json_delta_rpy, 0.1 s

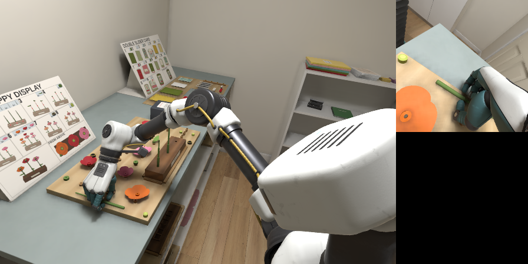R 553 -333 19, 0 0 -100, 13 99 0, 8, tips 17 30 107, 18 63 108, 6 44 75, -10 40 67, -21 39 59. Base. Camera 255 184 618, 7 -87 -49, -98 -14 11

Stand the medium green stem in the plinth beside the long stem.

{"arm": {"position": {"x": 0.1, "y": 0.7, "z": -0.3}}}
